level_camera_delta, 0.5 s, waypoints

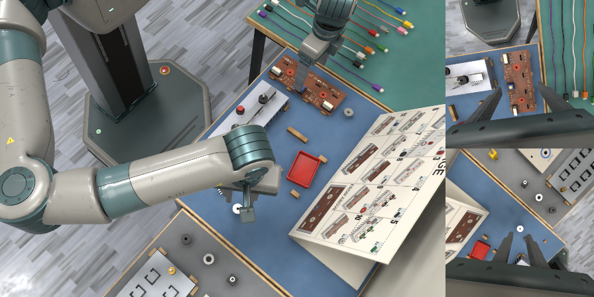R 41 808 233, 0 100 1, -99 0 14, 36. L 236 858 591, 0 100 0, 65 0 76, 99. Base. Camera 920, 0 92 40, 100 0 0

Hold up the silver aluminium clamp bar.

R500500500500500500500 L457458468500568500496 B500500500
